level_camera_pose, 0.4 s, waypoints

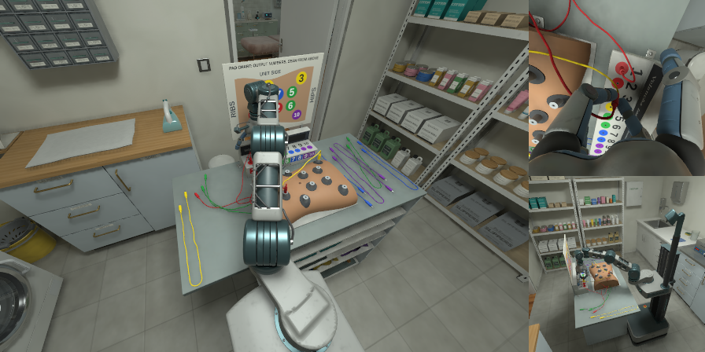R -30 545 718, 0 100 0, 14 0 99, 4, tips 0 -12 156, 98 0 156, 0 12 157, -98 0 156. Base. Camera 1570, 0 71 70, 100 0 0
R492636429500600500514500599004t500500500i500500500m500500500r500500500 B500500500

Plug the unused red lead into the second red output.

R491643430510599498514501599000t500511495i499500501m500482490r501500501
